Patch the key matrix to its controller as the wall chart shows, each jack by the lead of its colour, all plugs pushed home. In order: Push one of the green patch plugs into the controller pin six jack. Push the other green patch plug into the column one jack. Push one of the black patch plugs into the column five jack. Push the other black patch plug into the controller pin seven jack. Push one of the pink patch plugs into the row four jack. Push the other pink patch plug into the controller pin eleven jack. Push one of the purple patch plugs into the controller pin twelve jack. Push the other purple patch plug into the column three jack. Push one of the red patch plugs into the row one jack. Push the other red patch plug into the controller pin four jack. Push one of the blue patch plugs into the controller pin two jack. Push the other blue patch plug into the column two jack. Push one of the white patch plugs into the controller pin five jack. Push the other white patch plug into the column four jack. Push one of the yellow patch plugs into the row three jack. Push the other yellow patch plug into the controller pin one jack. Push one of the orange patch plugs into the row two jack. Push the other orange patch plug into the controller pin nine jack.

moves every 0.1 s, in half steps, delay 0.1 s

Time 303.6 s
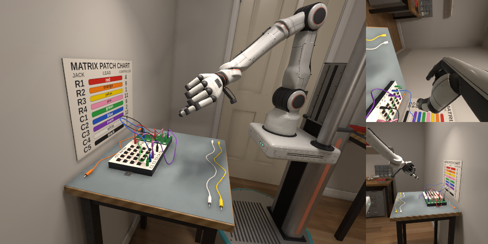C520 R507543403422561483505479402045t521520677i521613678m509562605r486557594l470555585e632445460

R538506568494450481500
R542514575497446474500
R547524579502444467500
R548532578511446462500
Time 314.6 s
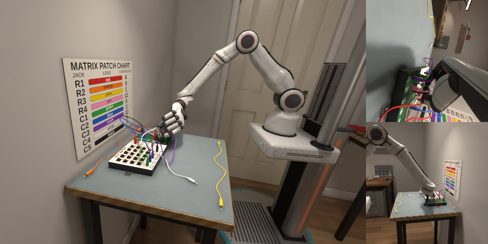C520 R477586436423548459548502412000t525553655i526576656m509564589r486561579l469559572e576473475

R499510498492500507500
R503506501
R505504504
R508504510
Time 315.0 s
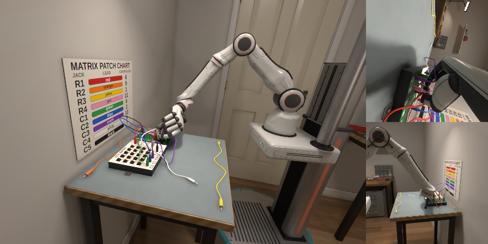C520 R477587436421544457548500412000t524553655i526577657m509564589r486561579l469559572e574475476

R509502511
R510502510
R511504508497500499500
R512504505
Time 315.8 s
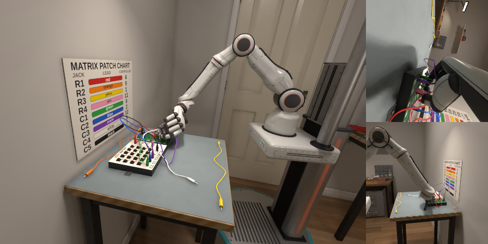C520 R479588438422544456548498412000t524553655i526577657m509564589r486561579l469559572e574476477

hold
hold
R506504503
R506508503
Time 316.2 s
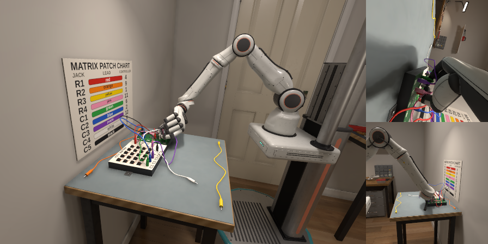C520 R479588438422544456548498412000t524553655i526577657m509564589r486561579l469559572e574476478

R506512503
R508516502
R510520501501500497500
R510524501500500496500
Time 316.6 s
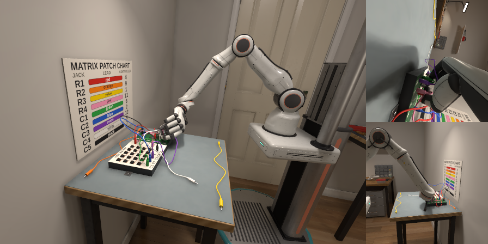C520 R479590438422544456548499412000t522554655i526577657m509564589r486561579l469559572e573477478

R512528500
R512530500498500497500
R512530500i506475483
R513530499
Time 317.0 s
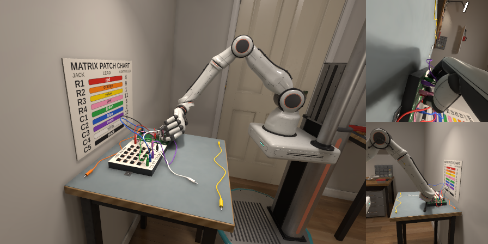C520 R480591438422545456548498412000t517554654i526578658m509564588r486561579l469559572e572478478

hold
R513526499496500497500
hold
hold
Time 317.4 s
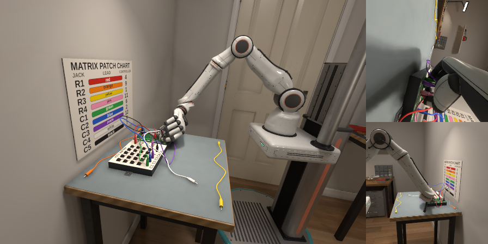C520 R480592438423546456548498412000t517554654i526577658m509564588r486561579l469559572e572478478

R509518500498500501500t511522489i505477485m500499502r500499501l500500501
R507510501t509511494i502489491m500501505r500499502l502497503
R505506502497500504500t507499499i500502497m500498513r500498507l502497508
R504502503t506495501i499507499m500498510r500498508l501497510
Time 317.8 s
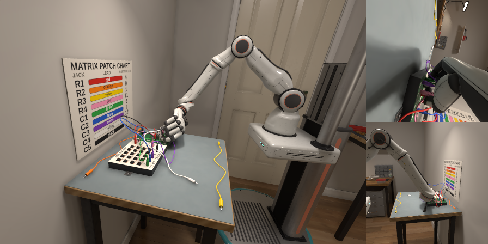C520 R480592438423546457548498412000t517554654i526578657m509565591r486560581l470557574e573478478

R504496503498500501500t507494502i499507500m500499508
R504490500502500499500t507494502i499506500m500500506r500500503l500500505
R503484498503500498500t507495501i500504499m500500507r500500503
R502476499503502496500m500500508r500500503
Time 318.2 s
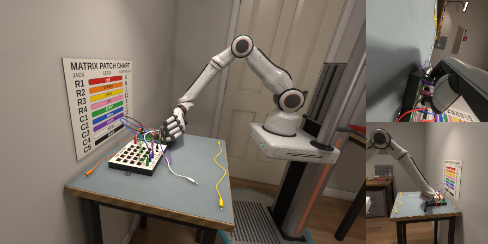C520 R479591438423546457549499413004t524548655i525586657m509562601r486559589l470555584e574476477

R503474501504502495500m500501509r500500503
R502478499t501500499i500499499r500499502
R500486500502500499500t499501499m500500499
R501494502502500499500t498502499i500498500r500499501
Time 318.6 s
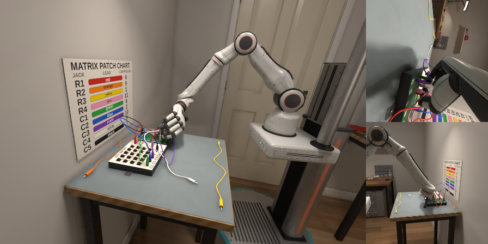C520 R479587438424549458548500412007t528546655i525588656m509562610r486558593l470556585e576473476

Rt498502499i500497500
Rt498502499m500500498
Rt498501500i500498500
Rt498504500i500495500
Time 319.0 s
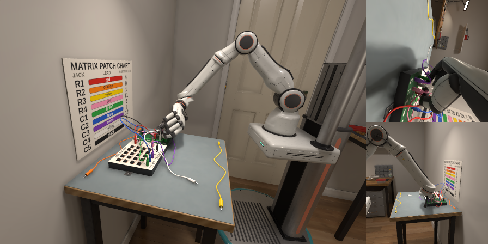C520 R479587438424550458548500412004t525548654i525585656m509562605r486557593l470556585e576473476

hold
Rt500504500i501495500
Rt500503500i501495500
Rt500503500i501494500
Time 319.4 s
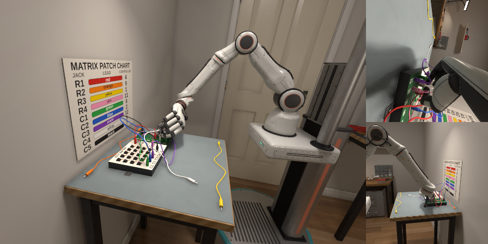C520 R479586438424550458548500412000t524552655i526581657m509562605r486557593l470556585e576473476

Rt500504500i500494500
Rt500504500i500494499
Rt500499500i501494499
R503502501t501504498i501494497l500500499
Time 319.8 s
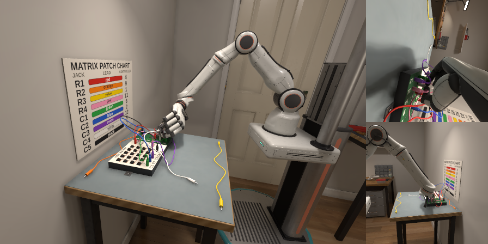C520 R479586438424550458548500412000t524554656i526577658m509562605r486557593l470556585e576473476

R502504499t502514492i503485491m500500497r500500497l500500497
R503510501t504523487i505478485m500499495r500500496l501500496
R504514500499500498500t505526485i506476483r500500496l501501496
R507520501t505526485m500500495r500500496l501501496
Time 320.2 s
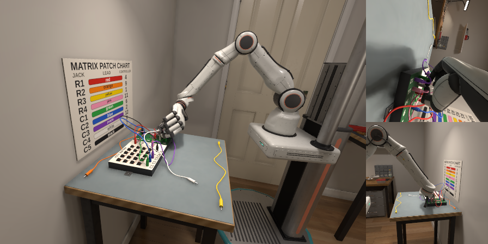C520 R479587438424550458548500412000t523554655i526576658m509561601r486557590l470556581e576474476

R509524500500500496500m500500495r500500496l501501497
R511528499r500501496l501501497
R511530499i506475483m500500496r500501496l500501497
Rm500500496r499501496l500501497
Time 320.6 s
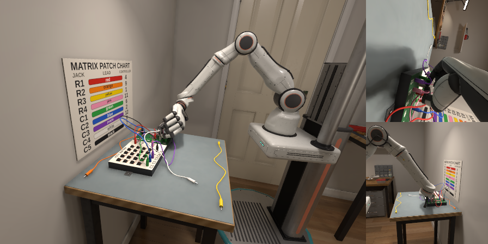C520 R479587438424550458548499412000t522554655i526576658m509561595r486558585l470558577e575474476

R509530500
Rm500501496r499501497l500501497
hold
hold
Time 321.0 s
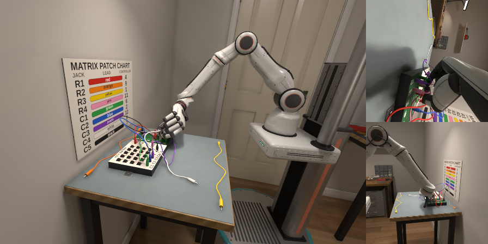C520 R479587438424550458548499412000t522554655i526576658m510562590r486559581l469559573e575474476

R507522501t505517496i503484494m500500502r500500502l501499501
R503510501500500500500t502493513i498509512m500496506r500499503l500500504
R501492502t497471520i495531519m499499509r500499508l500499507
R497470502500500504500t498466516i494534515m499500509r500499507l501498505
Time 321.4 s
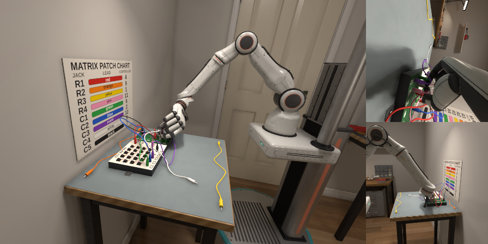C520 R480587438425551459548499412000t521552663i526580666m510560594r486558583l469558576e576473476

R499456503501500502500t500472508i497528507m500501508l500499504
R509460504503500496500t502488502i499510502m500501507r500500503l500500502
R507470505506500490500t502494501m500501504r500500503l500500502
R504480503509500483500r500500503l501500502
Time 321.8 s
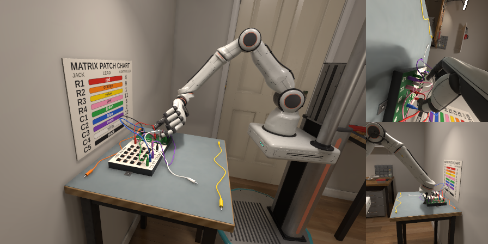C520 R480579439426554460548500412047t522519677i521614678m509561605r486557591l469557581e581468475

R503488501512500480500r500500503
R504492500512500480500l501499502
R504492503512500480500
R504494503512500477500t499500500
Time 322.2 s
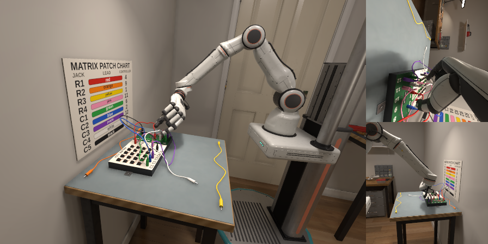C520 R481578439434567465548500412048t522518677i521613678m509562606r486557593l470556584e582466472

R503492501512500477500t499501500
R503492501511500478500t499502500
R501494502512500480500
R501494502512500480500
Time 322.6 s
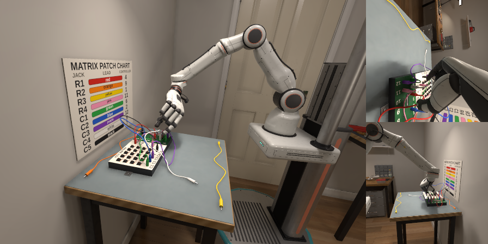C520 R482578440449581472548500412047t521519677i521613678m509562606r486557594l470556584e581467470

R502494499507500484500
R503496501506500490500
hold
hold
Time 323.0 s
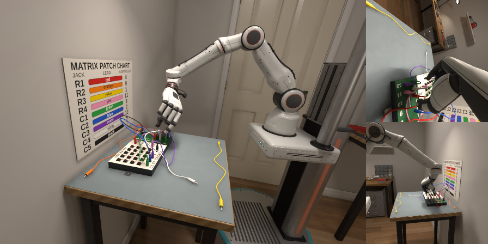C520 R483577440456587476548500412047t521519677i521613678m509562606r486557594l470556584e579468469

hold
hold
R500498500502504499500
R500496500504510495500
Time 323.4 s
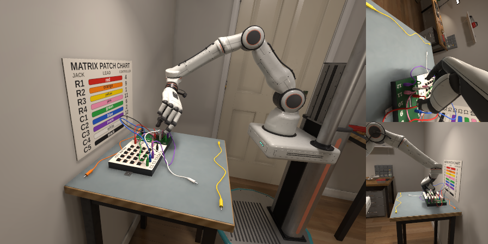C520 R482577441456587477547500412047t521519677i521613678m509562606r486557594l470556584e580468469

R500496500508520493500
R497496499510526490500
R496494500513530486500
R496494500513532486500
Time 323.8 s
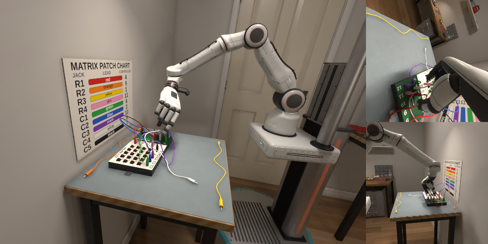C520 R482577441461592492530504405047t521519677i521613678m509562606r486557594l470556584e582466467

R496494500513534486500
R497494502510534485500
R495494503509534483500
R495494503509534483500
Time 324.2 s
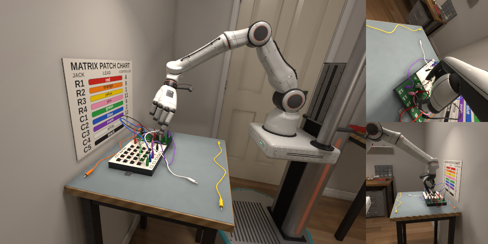C520 R481577442473596508505510401047t521519677i521613678m509562606r486557594l470556584e583465464

R494494501507534484500
R495496503505534484500
R495498503505532484500
R496502505504528486500
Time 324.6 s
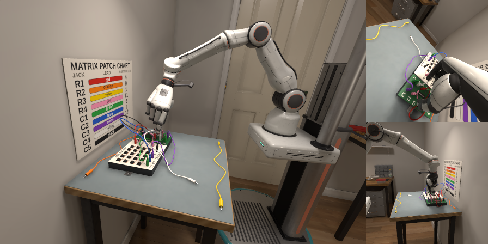C520 R480577443491598518479516404047t521519677i521613678m509562606r486557594l470556584e582466462

R497508506501520490500
R497514506502510495500
R497516506
R498510505
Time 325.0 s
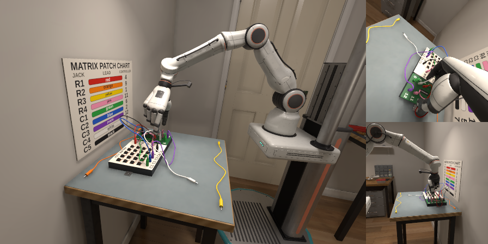C520 R479580445497598519473518405047t521519677i521613678m509562606r486557594l470556584e579468462

hold
hold
hold
hold
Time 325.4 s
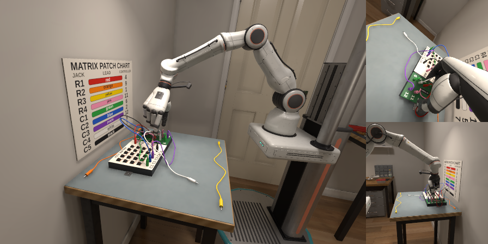C520 R479580445496598519473518405047t521519677i521613678m509562606r486557594l470556584e579468462

R503506505
R503514510
R503522514i501499500
R503524514i501499499
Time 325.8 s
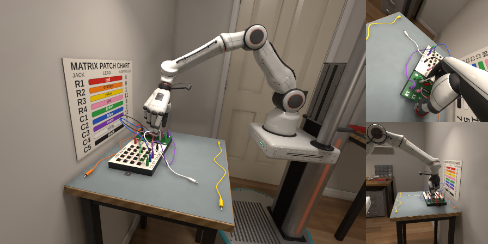C520 R479584447496598519473518405046t521519677i522613678m509562606r486557594l470556584e578469463

R505520513
R507514512
R506512510
R503512510
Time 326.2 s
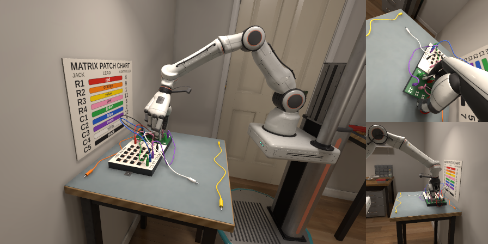C520 R480587449496598519473517405046t521519677i522613677m509562606r486557594l470556584e577470464

R502510508i499500501
R503510505
R503510498
R503510489
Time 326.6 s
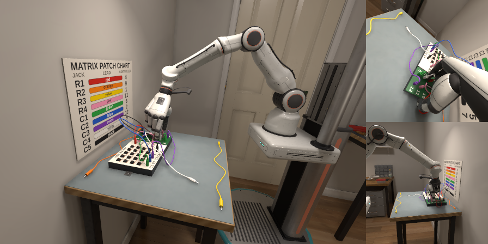C520 R480588449496598518473516405046t521519677i522612678m509562605r486557594l470556584e577470464

R501510481502502499500
R502508478i499504500
R501508477i499507501
R502506476i499510501
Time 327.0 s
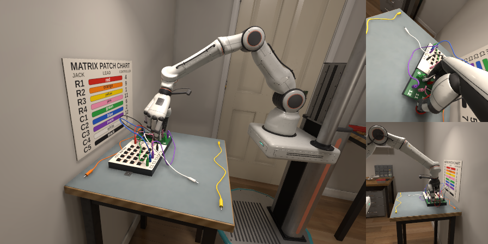C520 R479588445496598518472516405042t521520677i521605677m509561605r486557594l470556584e577470463

R502500483i499512501
R504494491i499513501m500501501
R502484495i499513501
R502476495i500510500
